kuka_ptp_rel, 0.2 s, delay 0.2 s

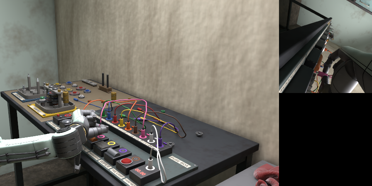R joints 81 1 105 88 -98 -155, 392 -344 82, 92 -36 -16, 37 92 10, 0, tips 22 42 128, 29 66 131, 8 54 75, -13 52 67. Torso joints 624. Base. Camera -471 -829 476, 89 36 -27, 38 -93 2

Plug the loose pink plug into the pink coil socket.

SET_index({index_x -0.1, index_y 1.4, index_z 1.1})
SET_middle({middle_x 0.0, middle_y 0.0, middle_z 1.1})
